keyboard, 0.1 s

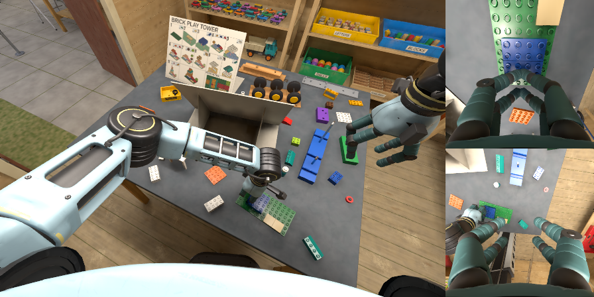R 310 335 219, 0 100 -1, 95 -1 -32, 44, tips 19 -30 131, 19 30 131, -19 30 131, -19 -30 131. L 99 624 237, -5 100 6, -58 2 -81, 0, tips 18 6 131, 19 -3 128, -19 -4 131, -19 6 131. Base. Head 4 56. Camera 1467, 0 83 56, 100 0 0

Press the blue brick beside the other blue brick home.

R> w1 x1 L> r5 s1
